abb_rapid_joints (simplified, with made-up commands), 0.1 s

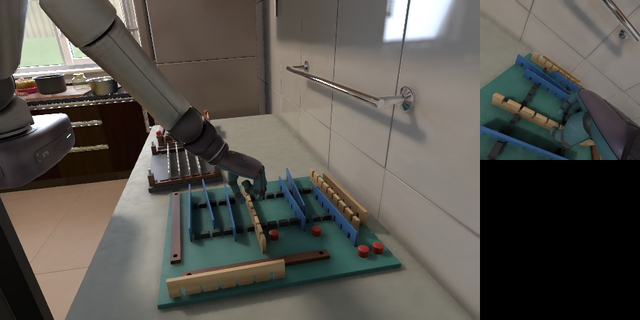R joints 40 62 41 110 35 -33 -63, 575 -35 68, 9 0 -100, 99 -9 8, 14, tips 15 27 124, 15 68 125, 6 43 74, -10 40 66, -21 39 60. Torso joints 739. Base. Camera 490 -651 437, 10 91 -40, 99 -13 -6
MoveAbsJ [40.2,61.7,41.3,110.4,34.7,-32.9,-63.1], v10, fine, tool0;
g_MoveTo 13.7;
Set_thumb [15.3,26.9,124.3];
Set_index [15.2,67.7,125.3];
Set_middle [6.5,43.4,73.7];
Set_ring [-10.0,39.8,66.0];
Set_little [-21.5,38.7,59.8];
Set_torso [739.1];
Set_base [0.0,0.0,0.0];

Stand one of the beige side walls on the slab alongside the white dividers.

MoveAbsJ [39.8,65.2,40.4,108.9,31.9,-33.8,-62.7], v150, fine, tool0;
g_MoveTo 8.5;
Set_thumb [15.3,30.9,124.3];
Set_index [15.2,62.7,125.3];
Set_middle [6.5,43.6,74.0];
Set_ring [-10.3,39.9,65.5];
Set_little [-21.2,38.7,59.9];
